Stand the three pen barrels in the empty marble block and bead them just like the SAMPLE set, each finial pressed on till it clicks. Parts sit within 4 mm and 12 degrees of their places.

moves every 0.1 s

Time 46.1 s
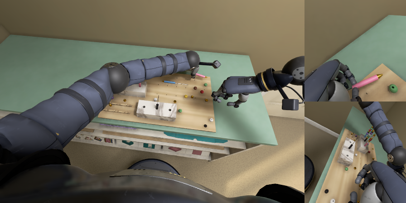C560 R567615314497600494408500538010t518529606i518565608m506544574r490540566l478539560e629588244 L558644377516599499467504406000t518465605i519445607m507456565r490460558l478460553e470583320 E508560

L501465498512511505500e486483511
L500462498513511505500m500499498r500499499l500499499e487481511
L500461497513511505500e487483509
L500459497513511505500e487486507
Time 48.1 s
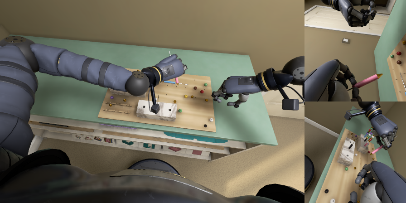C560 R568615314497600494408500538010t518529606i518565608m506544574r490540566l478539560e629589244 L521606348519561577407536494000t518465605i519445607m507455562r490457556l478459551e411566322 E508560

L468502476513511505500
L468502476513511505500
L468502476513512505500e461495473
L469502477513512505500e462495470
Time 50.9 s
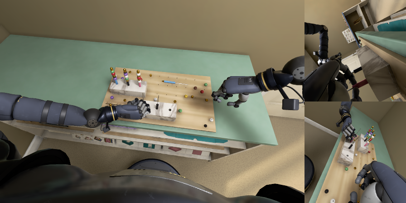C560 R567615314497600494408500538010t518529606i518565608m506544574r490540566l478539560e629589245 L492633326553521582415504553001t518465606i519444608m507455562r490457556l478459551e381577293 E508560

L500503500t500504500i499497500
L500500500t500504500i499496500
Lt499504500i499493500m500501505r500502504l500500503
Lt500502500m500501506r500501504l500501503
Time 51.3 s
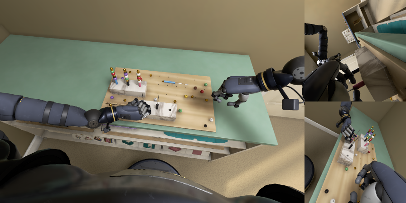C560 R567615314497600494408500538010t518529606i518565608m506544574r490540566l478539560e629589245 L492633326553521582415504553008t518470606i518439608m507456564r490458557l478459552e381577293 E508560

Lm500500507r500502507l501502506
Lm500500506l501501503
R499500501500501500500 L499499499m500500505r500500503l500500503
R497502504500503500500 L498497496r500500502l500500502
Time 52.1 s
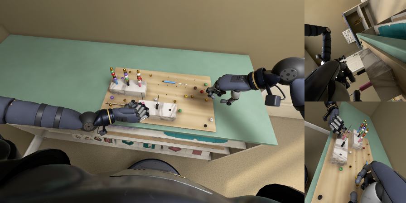C560 R563619320495600493415499552010t518529606i518565608m506544574r490540566l478539560e626593248 L489630322552521582415504553010t518471606i518435608m507456574r490460565l478460559e378575289 E508560

R482515525500518502500 L491495499493495500500l501501501
R482516526500519501500 L489494503489493500500
R482516526500519501500 L487493503486491499500
R482515526500519502500 L485493503485490499500
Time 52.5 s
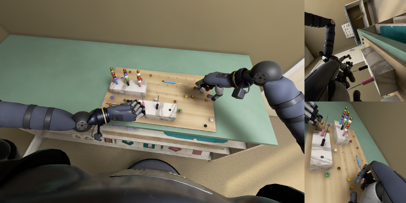C560 R555626331491599494432498574010t518529606i518565608m506544574r490540566l478539560e619600254 L484628322544534583410511543010t518471606i518435608m507456574r490460566l479461560e374571285 E508560

R482515526500519502500 L485493503485490500500
R481516526499519501500 L485492504485490500500
R482516526499519501500 L485492504485490499500
R482516526500519501500 L485493504484490499500
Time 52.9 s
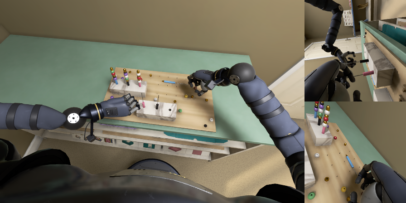C560 R547632343487599495456499590010t518529606i518565608m506544574r490540566l478539560e609608261 L477626324532552579405520525010t518471606i518435608m507456574r490460566l479461560e370565279 E508560

R482515526500519501500 L485493504484490500500
R482515525500519501500 L484493504484490500500
R482516525500519501500 L484493504484490500500
R482517525500519501500 L484493505485490500500
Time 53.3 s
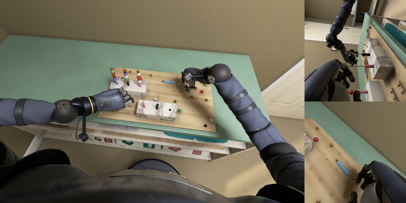C560 R539639354484599498482499598010t518529606i518565608m506544574r490540566l478539560e596614268 L470624325521570568403524506010t518471606i518435608m507456574r490460566l479461560e367559275 E508560

R482516526499519501500 L484493505485490499500
R483515525499518501500 L484494505484490499500
R484514522500517501500 L484494505484489500500
R488511517500513501500 L484494505484489500500
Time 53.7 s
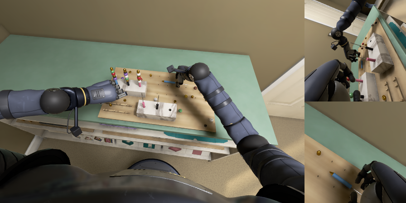C560 R532646365482598502509500600010t518529606i518565608m506544574r490540566l478539560e581618274 L463621327512584553404524485010t518471606i518435608m507456574r490460566l479461560e366555270 E508560

R492507511500508501500 L485494504484490499500
R496503505501504500500 L485493505484490499500
L485494505483490500500
L484494504483490500500
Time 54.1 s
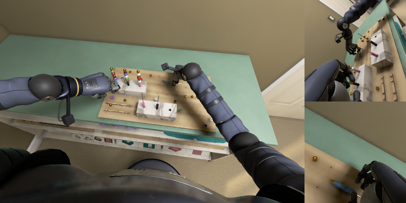C560 R529647368481598504517500599010t518529606i518565608m506544574r490540566l478539560e577618275 L456619329507594533408519466010t518471606i518435608m507456574r490460566l479461560e365553267 E508560

R501500500 L484494505484490500500
L484494505484490499500
L484494505484490499500
L485495505485490500500
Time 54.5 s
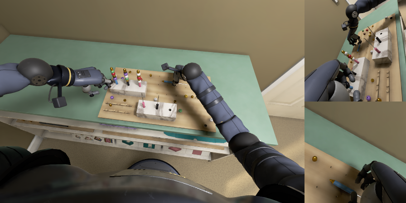C560 R529647368481598504517500599010t518529606i518565608m506544574r490540566l478539560e577618275 L448617330504599511414509449010t518471606i518435608m507456574r490460566l479461560e364553265 E508560

L486495505487491500500
L490496504490493500500
L493497502493496500500
L497498501496498500500
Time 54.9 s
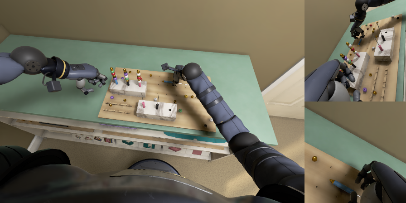C560 R530648368481598504517500599010t518529606i518565608m506544574r490540566l478539560e577618275 L444615331504600495420501440010t518471606i518435608m507456574r490460566l479461560e365552266 E508560

L499499500
L500500500
hold
R500501500
R500505500499501500500
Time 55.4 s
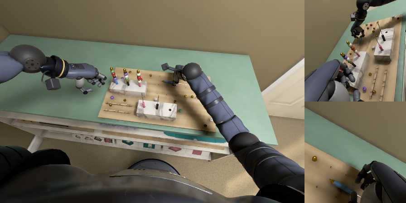C560 R530648368481598504517499599010t518529606i518565608m506544574r490540566l478539560e577618275 L443615331504600494421500439010t518471606i518435608m507456574r490460566l479461560e365552266 E508560

R500509500
R500511500
R500510499t499504500i500496500
R500509499t499505500i500495500
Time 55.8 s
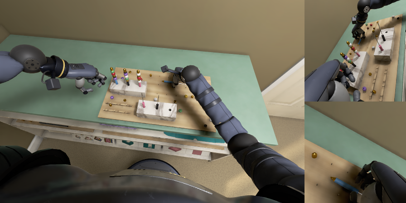C560 R530652368481598503518500598009t518530606i518564608m506544574r490540566l478539560e576619274 L443615331504600494420500439010t518471606i518435608m507456574r490460566l479461560e365552266 E508560

R500508500t500504500i501495500
R500505500i500495500
Rt500501500i500495500
Rt500502500i501495500
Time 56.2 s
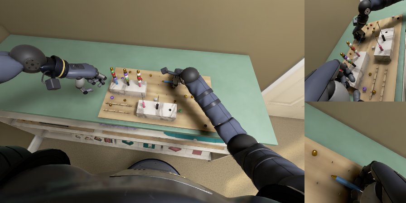C560 R529654368481598503518500598002t518534606i518558608m506544574r490540566l478539560e576620274 L443615331504600494420500439010t518471606i518435608m507456574r490460566l479461560e365552266 E508560

Rt500499499i500499499
Rt501503497i501496497m500500498r500501498l501501498
Rt501507496i501493496m500500497r500500497
Rt501508496i501493496m500500497r500500497l501500497
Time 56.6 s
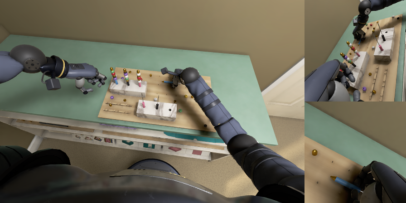C560 R529654368481598503518500598000t518535605i519556607m506544572r490540564l479540558e576620274 L443615331504600494420500439010t518471606i518435608m507456574r490460566l479461560e365552266 E508560

Rt501509497i502492497m500500497r500500497l500500498
R500498500m500500497r500500497l500500498
R500492500i501492496m500500497r500500497l500500498e506495503
R500486500t501509496m500500497r500500497l501501498e508494505
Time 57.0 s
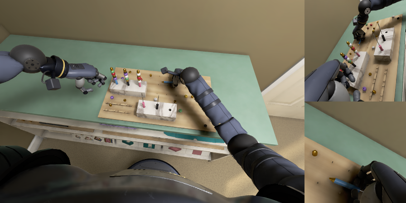C560 R529653368481598503518500598000t518535606i520555608m506544568r490540561l479540555e577619274 L443615331504600494420500439010t518471606i518435608m507456574r490460566l479461560e365552266 E508560

R500483497501499499500
R499483494502498498500m500500497r500501497l500501498
R497486491504495495500
R496489489506493491500m500500497l500500498
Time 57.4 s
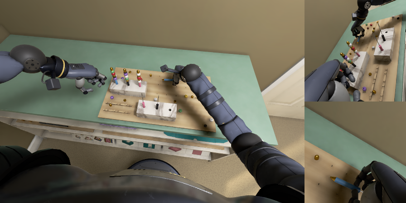C560 R529646366485599506514496599000t518535606i519555608m507544565r490541557l479541553e579618275 L443615331504600494420500439010t518471606i518435608m507456574r490460566l479461560e365552266 E508560

R496489486507491489500
R495486484508490489500m500501498r499501499l500501499
R495485483508489488500
R495485482508489488500
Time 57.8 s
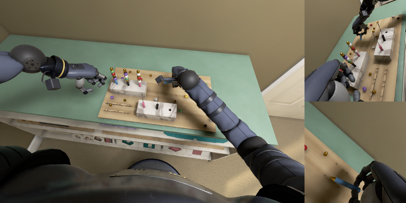C560 R528640360500599517498483599000t518535606i519555608m507545562r490541556l478542551e583618272 L443615331504600494420500439010t518471606i518435608m507456574r490460566l479461560e365552266 E508560

R496486482508490488500r500502499
R495486482508490488500
R495485482508489488500
R495485482508489488500
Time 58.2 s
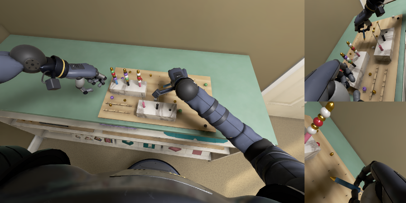C560 R526635353513595528481474595000t518535606i519555608m507545562r490543556l478542551e588617270 L443615331504600494420500439010t518471606i518435608m507456574r490460566l479461560e365552266 E508560

R496486482508490488500e512494499
R496486482508490488500
R496486483509489488500
R496486483509489488500
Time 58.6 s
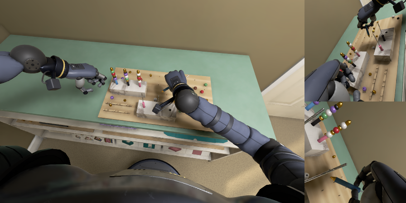C560 R525627345525586545458468585000t518535606i519555608m507545562r490543555l478542551e593615269 L443615331504600494420500439010t518471606i518435608m507456574r490460566l479461560e365552266 E508560

R496486482508490488500
R496486482508490488500
R496487482508489488500
R496487482508489488500
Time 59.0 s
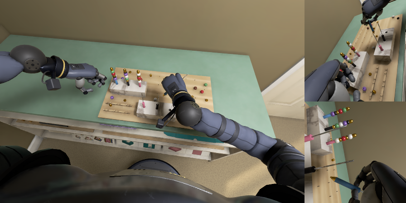C560 R523621338531574560440467573000t518535606i519555608m507545562r490543555l478542551e597613268 L443615331504600494420500439010t518471606i518435608m507456574r490460566l479461560e365552266 E508560

R497487483508490488500
R497487484508490488500
R498491487509489488500
R498495491509489488500e513490500
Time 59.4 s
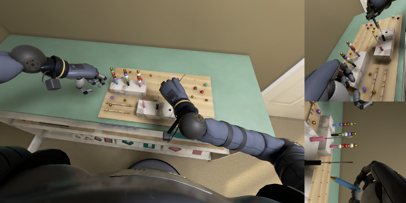C560 R522615332533559574424471558000t518535606i519555608m507545562r490543555l478542551e601611267 L443615331504600494420500439010t518471606i518435608m507456574r490460566l479461560e365552266 E508560

R499497493508490488500e513489501
R500497493508490488500
R499498490508489488500
R498498487508489488500
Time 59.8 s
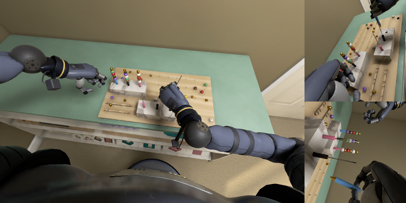C560 R521613328530543585411480541000t518535606i519555608m507545562r490543555l478542551e607606267 L443615331504600494420500439010t518471606i518435608m507456574r490460566l479461560e365552266 E508560

R498501486509490488500
R499508488509490488500
R500516491508490489500
R500521494507491490500
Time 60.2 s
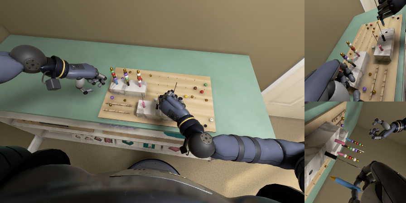C560 R520616324522527594404493525000t518535606i519555608m507545562r490543555l478542551e612604263 L443615331504600494420500439010t518471606i518435608m507456574r490460566l479461560e365552266 E508560

R500518497505493492500
R501513499503495494500
R501506500
R500502500
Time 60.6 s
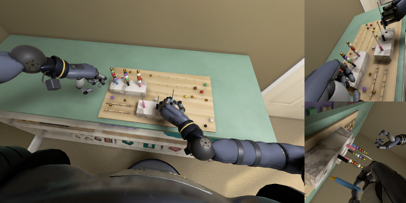C560 R520621323517519597402500518000t518535606i519555608m507545562r490543555l478542551e614603260 L443615331504600494420500439010t518471606i518435608m507456574r490460566l479461560e365552266 E508560

hold
hold
R500503500500500502500
R500506499500500504500e501501497
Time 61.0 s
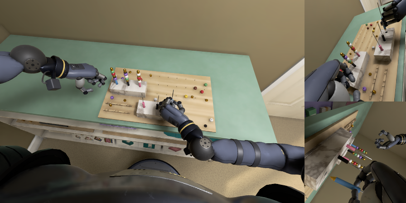C560 R520622323517520596402498518000t518535606i519555608m507545562r490543555l478542551e614603260 L443615331504600494420500439010t518471606i518435608m507456574r490460566l479461560e365552266 E508560

R501508499500500504500e501501497
R501509500500500503500
R500509501
R500508500
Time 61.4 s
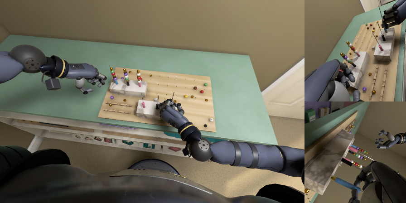C560 R520626323516521596402495518000t518535606i519555608m507545562r490543555l478542551e614604259 L443615331504600494420500439010t518471606i518435608m507456574r490460566l479461560e365552266 E508560

R500509500
R500510500
R500512500
R500514500t501507497i501494497
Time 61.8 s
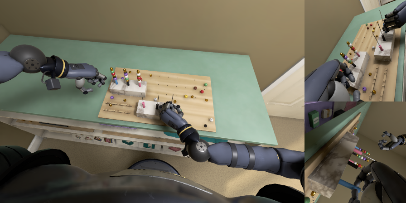C560 R520631323516521596402495518000t518535606i519555608m507545562r490543555l478542551e614605257 L443615331504600494420500439010t518471606i518435608m507456574r490460566l479461560e365552266 E508560

R500514500t500502499i500498499
R500512500t500499500i500501500
R500507500t500498500i500502500
Rt500497501i499503500
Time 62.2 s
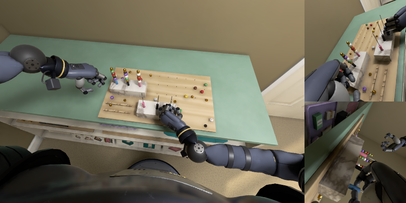C560 R520635323516521597402495518002t517534606i519557608m507545562r490543555l478542551e613607256 L443615331504600494420500439010t518471606i518435608m507456574r490460566l479461560e365552266 E508560

Rt500495501i499504500
Rt500494500i499507499m500499505r500498504l501498502
Rt500498499m500499506l500499503
Rm500500507r500498507l500498506
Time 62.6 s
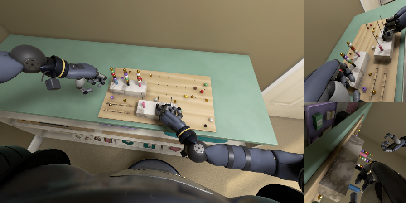C560 R520635323516521597402495518011t517528606i518564607m507544566r490541559l478540553e613607256 L443615331504600494420500439010t518471606i518435608m507456574r490460566l479461560e365552266 E508560

R500500499i500501501m500500506r500500504
R500498496m500500505r500500502l500500503
R499495491r500500502l501500502
R498492487m500500502
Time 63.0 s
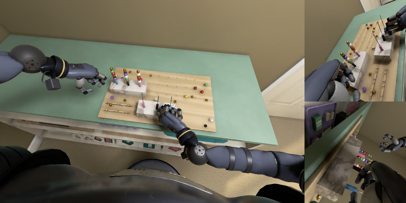C560 R520634320516521596402495518010t517529606i518565608m507544573r490541564l479539558e613607255 L443615331504600494420500439010t518471606i518435608m507456574r490460566l479461560e365552266 E508560

R499491485500500501500t500497500i500503499r500500502e502499497
R505493489497501502500r500500502l500500501
R513497496493503503500
R523500499489504505500
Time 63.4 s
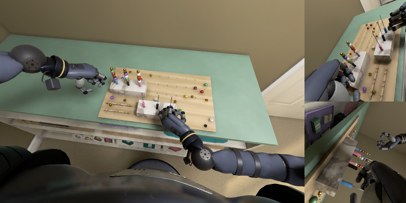C560 R523632317518528594402492521015t517526606i518568607m507544574r490541566l479539559e616605253 L443615331504600494420500439010t518471606i518435608m507456574r490460566l479461560e365552266 E508560

R530501498486504507500
R529502497484505507500
R524503498483506507500
R516503500484505508500
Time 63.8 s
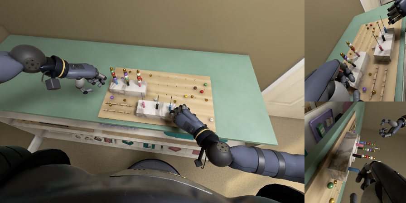C560 R535634315520552583405488530015t517526606i518568607m507544574r490541566l479539559e624596249 L443615331504600494420500439010t518471606i518435608m507456574r490460566l479461560e365552267 E508560

R511502501484505508500e509483505
R512502501484505507500
R515503501484506507500
R518505500483506507500
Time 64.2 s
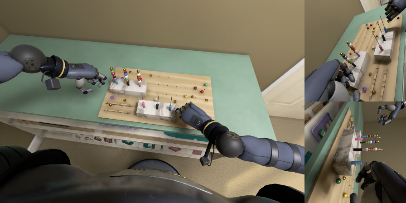C560 R541636315519572567410486541015t517526606i518568607m507544574r490541566l479539559e628588250 L443615331504600494420500439010t518471606i518435608m507456574r490460566l479461560e365552266 E508560

R521506500483505507500
R522507500484505508500
R522507500484505508500
R522507500484505507500
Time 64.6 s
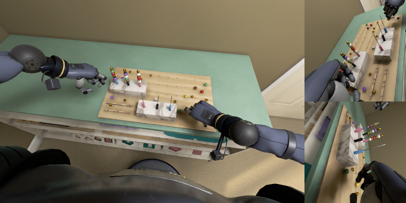C560 R550639314514588546415487551015t517526606i518568607m507544574r490541566l479539559e633578247 L443615331504600494420500439010t518471606i518435608m507456574r490460566l479461560e365552266 E508560

R522507500483505507500
R522507500483506507500
R522507500484506507500
R522508500484505508500
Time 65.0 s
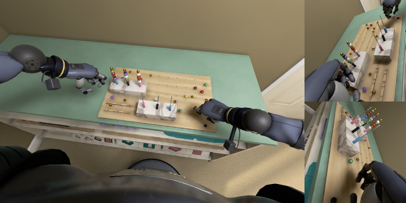C560 R559643313507597522420492560015t517526606i518568607m507544574r490541566l479539559e636570245 L443615331504600494420500439010t518471606i518435608m507456574r490460566l479461560e365552266 E508560

R522508501483505508500
R521508501484505507500
R519507500486505506500
R514505499489504505500
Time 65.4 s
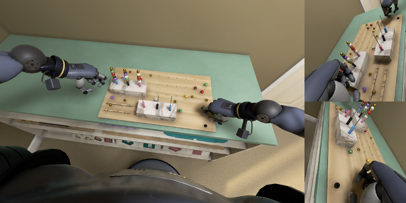C560 R568646313498600500426498567015t517526606i518568607m507544574r490541566l479539559e637565245 L443615331504600494420500439010t518471606i518435608m507456574r490460566l479461560e365552266 E508560

R509503500492502504500
R505502500496501502500
hold
hold
hold
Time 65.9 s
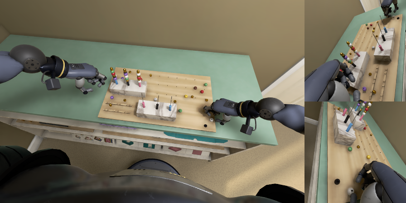C560 R569647313495600495426500568015t517526606i518568607m507544574r490541566l479539559e637565245 L443615331504600494420500439010t518471606i518435608m507456574r490460566l479461560e365552266 E508560

R499504499
R500509499e499501504
R500511500e499501505
R500510501t500504500i500496500
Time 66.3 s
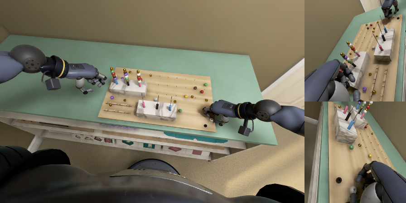C560 R569650312495600495427500568015t517526606i518568607m507544574r490541566l479539559e636565247 L443615331504600494420500439010t518471606i518435608m507456574r490460566l479461560e365552266 E508560

R500510500t500505500
R500509499i500496500
Ri500496500
Rt500501500i500496500
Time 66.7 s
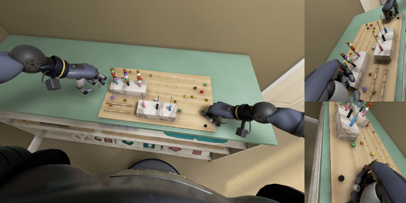C560 R569653312495600495426500568007t517531606i518562607m507544574r490541566l479539559e636567248 L443615331504600494420500439010t518471606i518435608m507456574r490460566l479461560e365552266 E508560

R500500500t500502500i500496500
Rt500503500i500498500
Rt500500499
Rt501502498i501497498m500500498r500500498l500500498
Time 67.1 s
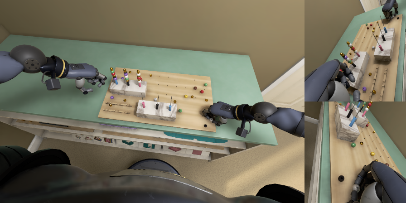C560 R569653312495600495426500568006t517532606i518561608m507544574r490541566l479539559e636567248 L443615331504600494420500439010t518471606i518435608m507456574r490460566l479461560e365552266 E508560

R500499500t501504497i501495497m500500497r500500497l501500497
R500492500m500500497r500500497
R498484501t500505499i501494498m500500497r500500497l501501497
R492479502499501500500m500500497r500500497
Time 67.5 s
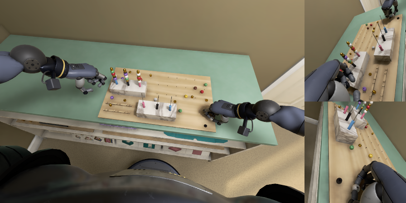C560 R568649313495600495427500568004t518533606i518560607m507544570r490541562l479540556e636565247 L443615331504600494420500439010t518471606i518435608m507456574r490460566l479461560e365552266 E508560

R485475503i501494498m500500497r500500497l500500498
R475468504500502500500m500500497r500500497l500500498
R468462506500503500500
R465458507500503500500m500500497r500501497l500501498
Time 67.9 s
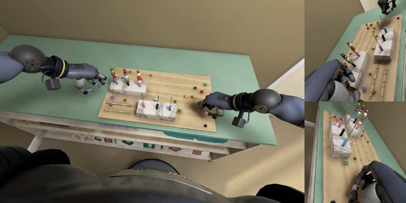C560 R559637314495600495429500570004t518533606i518559608m507544567r490541559l479540553e636564250 L443615331504600494420500439010t518471606i518435608m507456574r490460566l479461560e365552266 E508560

R464457507500503500500
R463459507500503500500m500500497l500501498e491494531
R460463507500503500500m500501498r499501499e487493538
R456469509500502500500
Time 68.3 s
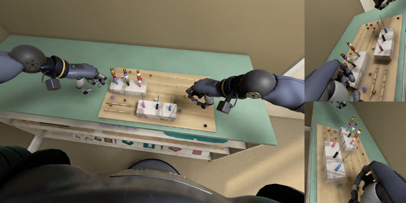C560 R540617318495600495432500574004t518533606i518559608m507545563r490542556l478541551e632562263 L443615331504600494420500439010t518471606i518435608m507456574r490460566l479461560e365552267 E508560

R451475509500503500500
R448484510500503500500
R446492510500503500500
R445497511500503500500e456507548
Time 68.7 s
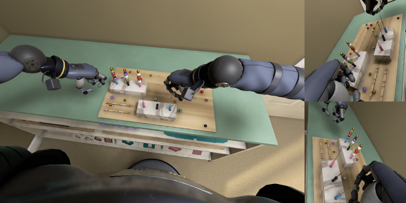C560 R518611322495600495436501577004t518533606i518559608m507545563r490542556l478541551e618564285 L443615331504600494420500439010t518471606i518435608m507456574r490460566l479461560e365552266 E508560

R445499510500503501500e452505543
R447500509500503501500e450504537
R452500508500502500500
R463500507501502500500
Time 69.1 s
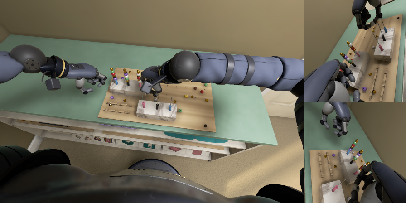C560 R496611326495600495439501579004t518533606i518559608m507545563r490542556l478541551e597566302 L443615331504600494420500439010t518471606i518435608m507456574r490460566l479461560e365552266 E508560

R476499505
R489499502
hold
hold
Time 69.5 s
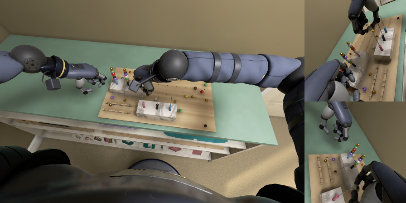C560 R491611328494600496439500580004t518533606i518559608m507545563r490542556l478541551e590567305 L443615331504600494420500439010t518471606i518435608m507456574r490460566l479461560e365552266 E508560

hold
R497505497
R495509495
R496509496
